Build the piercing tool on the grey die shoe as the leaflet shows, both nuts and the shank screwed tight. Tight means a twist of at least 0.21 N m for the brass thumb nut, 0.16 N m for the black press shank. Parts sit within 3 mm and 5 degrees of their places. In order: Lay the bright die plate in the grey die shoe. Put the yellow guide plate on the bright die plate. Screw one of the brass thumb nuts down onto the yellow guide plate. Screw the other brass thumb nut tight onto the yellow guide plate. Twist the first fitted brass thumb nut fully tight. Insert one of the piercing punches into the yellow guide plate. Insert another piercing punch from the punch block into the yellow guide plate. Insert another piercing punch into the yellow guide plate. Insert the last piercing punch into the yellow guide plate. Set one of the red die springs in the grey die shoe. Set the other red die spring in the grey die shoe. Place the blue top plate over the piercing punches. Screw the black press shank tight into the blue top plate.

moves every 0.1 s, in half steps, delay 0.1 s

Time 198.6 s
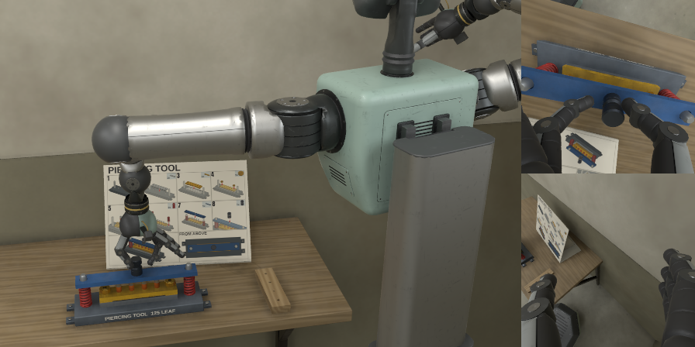C524 R608616733437561548550486585126t500425645i523574647m500574647r477574647e703588641 L430738649500600500407500464034t500526645i523397629m500475647r477398629e433629585

L457498551
L453500505
L478498450
L518496426
L546496450
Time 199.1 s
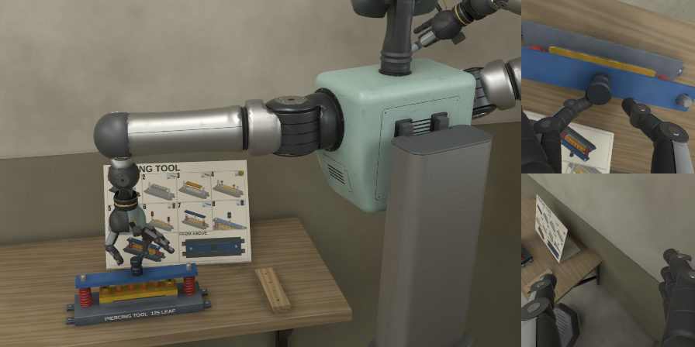C524 R607617736437562547550486585126t500425645i523574647m500574647r477574647e703588642 L422738653501600500407501464037t500526645i523397629m500472647r477398629e433629590

L552500494e499496506
L523500549
L486500572
L456498549
L451498506
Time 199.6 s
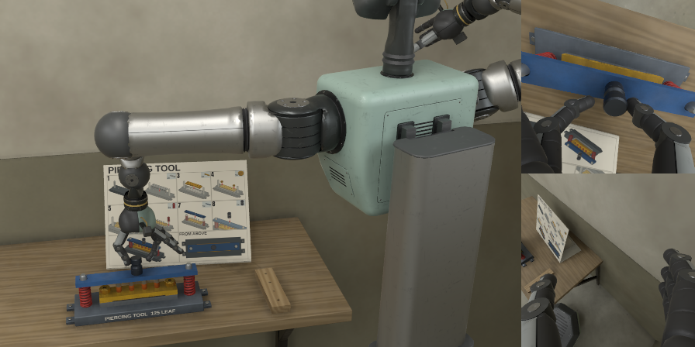C524 R607617734437561547550486585126t500425645i523574647m500574647r477574647e703588642 L427738653500600499407500463038t500531646i523397629m500476647r477398629e433629592

L479498451
L517496428
L547496452
L553500493
L522500548
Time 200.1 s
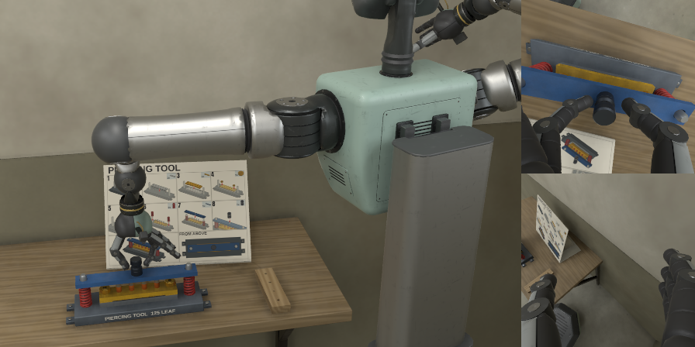C524 R608617734437561548550486585126t500425645i523574647m500574647r477574647e703588641 L428737648501600500407500464034t500526645i523397629m500474647r477398629e433629584

L486502569e497498574
L472500552
L476496518
L490498475
L506494462500496500500
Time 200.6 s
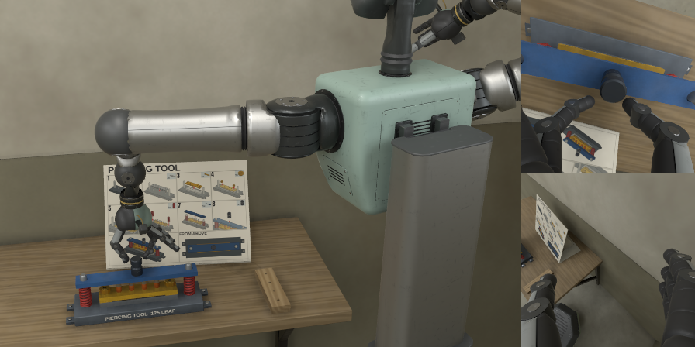C524 R607617736437562547550486585126t500425645i523574647m500574647r477574647e703588642 L424738657501600499407500464033t500527645i523397629m500476647r477398629e433629594

L510496472500476500500
L503498491500454500500
L500500500500444500500
L501500504500446500500
L501500502500466500500
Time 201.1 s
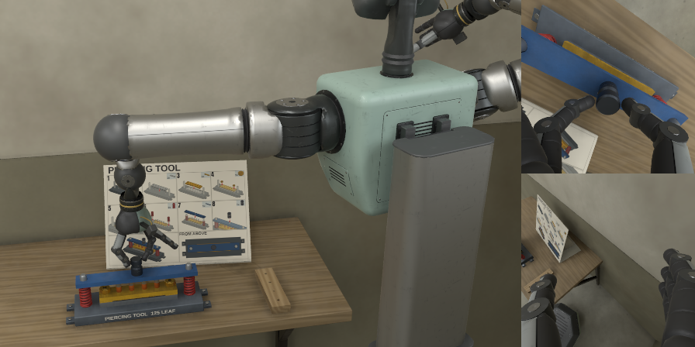C524 R607617735437561547550486585126t500425645i523574647m500574647r477574647e703588642 L425738652501600499424500435033t500526645i523397629m500476647r477398629e433630589

hold
hold
hold
hold
hold
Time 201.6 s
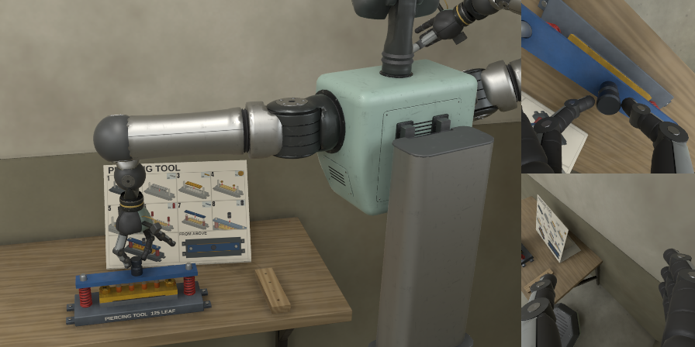C524 R607617734437561547550486585126t500425645i523574647m500574647r477574647e703588641 L425738652501600499431500428033t500526645i523397629m500476647r477398629e433630589

L502498499
hold
hold
hold
Lt500496500m500504500
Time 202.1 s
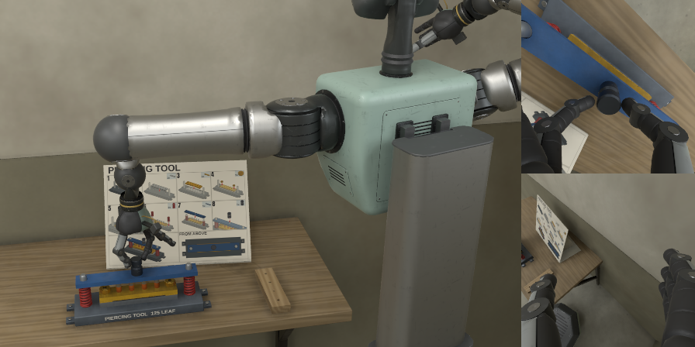C524 R607617735437561547550486585126t500425645i523574647m500574647r477574647e703588642 L425738652501600499431500428033t500526645i523397629m500476647r477398629e433630589

Lt500494500m500505500
Lm500505500
Lt500499500m500505500
Lt500493498i500501501m500511497r500501501
Lt500481492i500505504m500528487r500503503
Lt500469485i500506505m500542474r500506505
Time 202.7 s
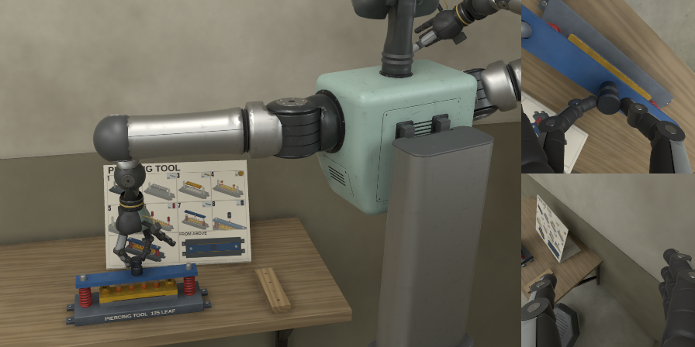C524 R607617735437561547550486585126t500425645i523574647m500574647r477574647e703588642 L425738652501600499431500428026t500523646i523397629m500480647r477398629e433630589

Lt500467482i500506505m500545470r500506505
Lt500467483i500506505r500506505
Li500506505r500506505
Li500507505m500545471r500507505
Li500507505r500507504
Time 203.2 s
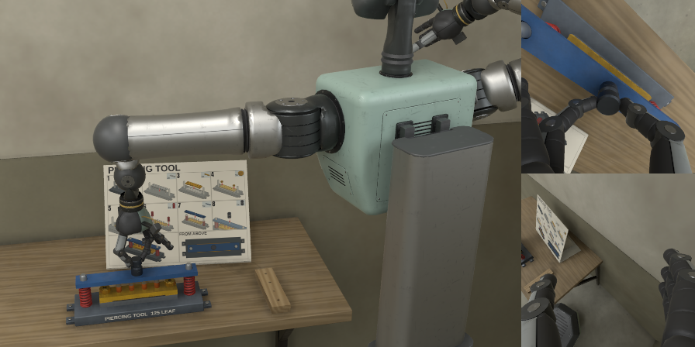C524 R607617735437561547550486585126t500425645i523574647m500574647r477574647e703588642 L425738652501600499431500428022t500521644i523406636m500481646r477406636e433630589

Lr500507504
Li500505503r500507504
Lr500507504
L503494498r500507504
Li500503501
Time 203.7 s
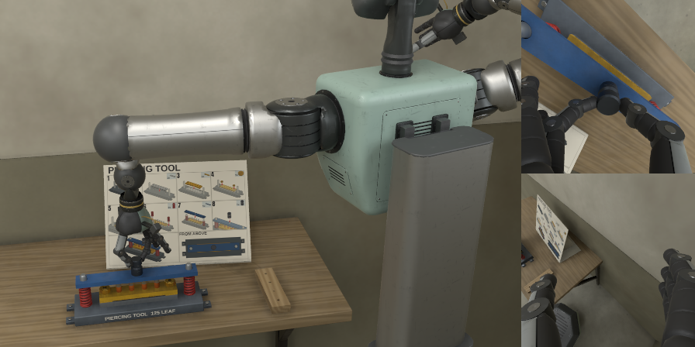C524 R607617735437561547550486585126t500425645i523574647m500574647r477574647e703588642 L425738652501600499431500428022t500521644i523414642m500481646r477417643e433630589

hold
Li500504502r500502501
Li500505502
hold
L503494498500508500500
L502494499500516500500
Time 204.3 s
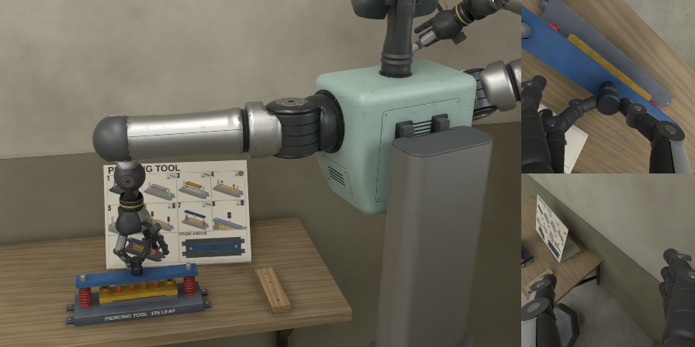C524 R607617735437561547550486585126t500425645i523574647m500574647r477574647e703588641 L425738652501600499430500429022t500521644i523421644m500481646r477421645e433630589

L502494499500518500500
L503494498501518502500
L503494498501520502500
L503494498500520500500
L502494499498514501500
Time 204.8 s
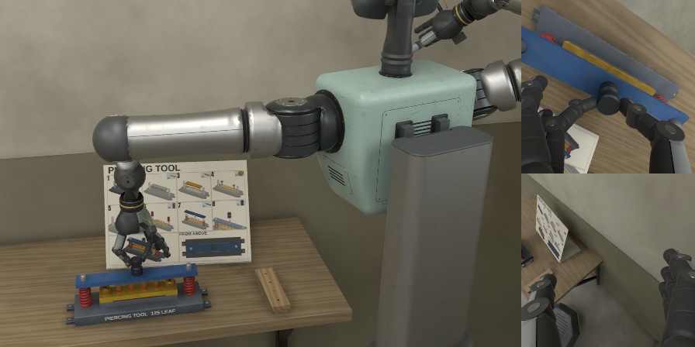C524 R607617735437561547550486585126t500425645i523574647m500574647r477574647e703588641 L426738652501600500419501441022t500521644i523421645m500481646r477421645e433630588

L502494499498510501500
L503494498500508500500
L503494498500508500500
L502494499500508500500
L502494499500508500500
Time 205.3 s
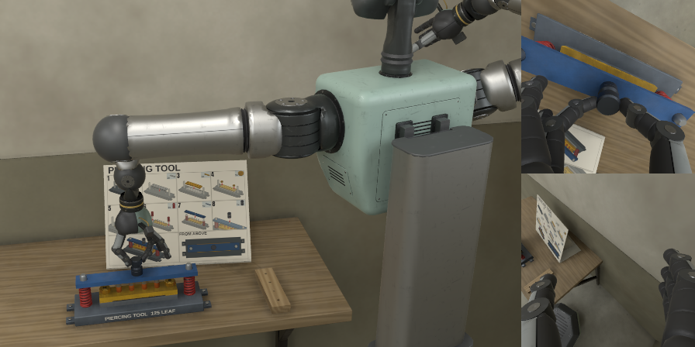C524 R607617735437561547550486585126t500425645i523574647m500574647r477574647e703588641 L426738652501600499415501447022t500521644i523421645m500481646r477421645e433630589

L503494498501508502500
L502498499500500500500
hold
hold
hold
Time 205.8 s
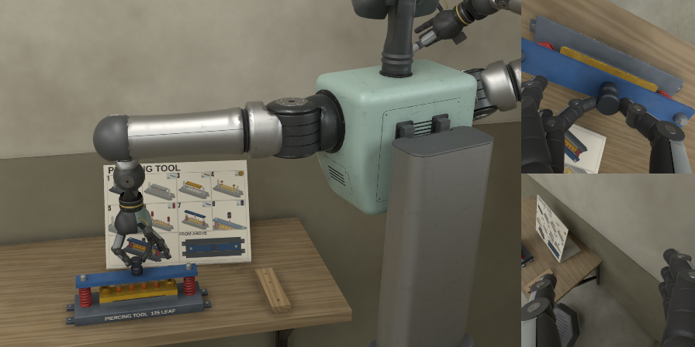C524 R607617735437561547550486585126t500425645i523574647m500574647r477574647e703588641 L425738652502600499414501449022t500521644i523421645m500481646r477421645e433630589

hold
Lt500474488i500501500m500538479r500501500
L503498498t500490496m500516494
Lt500501500i500499500m500500501r500499500
Li500499500m500499500r500499500
L502496499
L502492499t500500499m500500499
L502478499t500502500m500498500
L505460497501500502500t500506500i500493497m500493500r500494496
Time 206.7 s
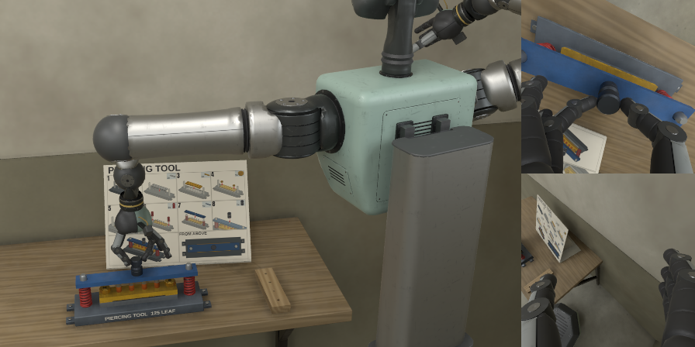C524 R607617735437561547550486585126t500425645i523574647m500574647r477574647e703588642 L426737652502600499414501449028t500524645i523421645m500479647r477420645e433630589

L520444487506500508500t500510500i500486492m500489500r500487493
L538432474510500515500t500512500i500484491m500488500r500486492
L554426462512498521500t500513500i500485489m500488500r500487491
L561426459514498524500t500513500i500489491m500489500
L561432462516500523500t500513500i500495495m500488500r500495496
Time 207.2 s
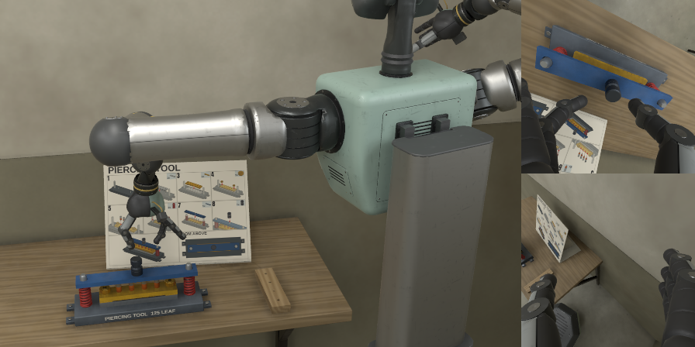C524 R607617734437561547550486585126t500425645i523574647m500574647r477574647e703588641 L434720647489599507414494448054t500536645i523403634m500465647r477406636e434626575

L554442466513502520500t500513500i500493494m500488500
L541456475510500515500t500513500m500488500
L529470483505500511500m500491500r500496497
L514484493i500498498r500496496
L505494497501500502500r500496496
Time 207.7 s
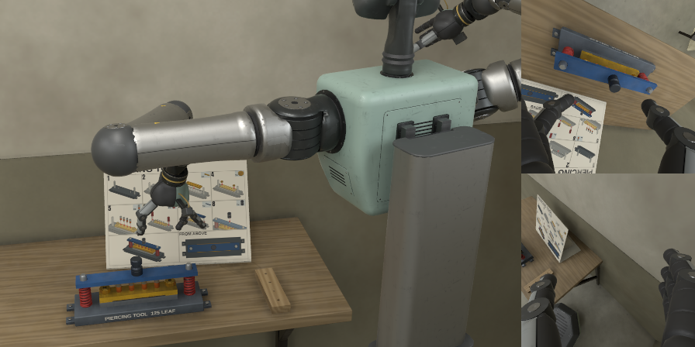C524 R607617735437561547550486585126t500425645i523574647m500574647r477574647e703588642 L445708640474595517416486448086t500552645i523397629m500449647r477402633e438625563

Lr500496496
hold
hold
Lm500499500
hold
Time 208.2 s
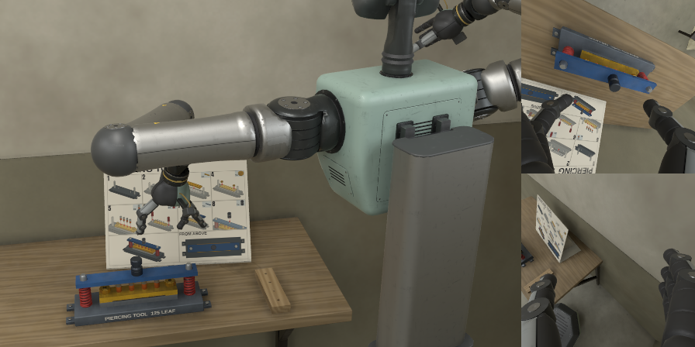C524 R607617735437561547550486585126t500425645i523574647m500574647r477574647e703588642 L445708640474595517416486448089t500554645i523398629m500448647r477397629e438625562

L502500496
hold
hold
hold
hold
hold
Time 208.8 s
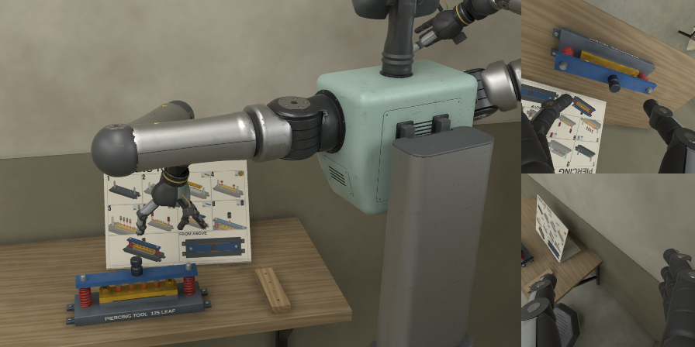C524 R607617735437561547550486585126t500425645i523574647m500574647r477574647e703588642 L445708640474595517416486448089t500554645i523398629m500447647r477397629e438625562

hold
hold
L502500499
hold
hold
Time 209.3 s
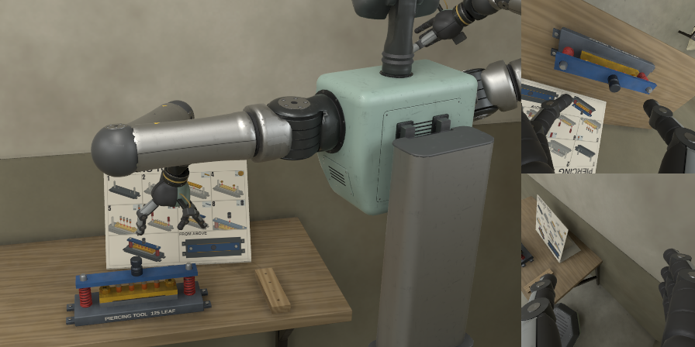C524 R607617735437561547550486585126t500425645i523574647m500574647r477574647e703588642 L445708640474595517416486448089t500554645i523398629m500447647r477397629e438625562

done
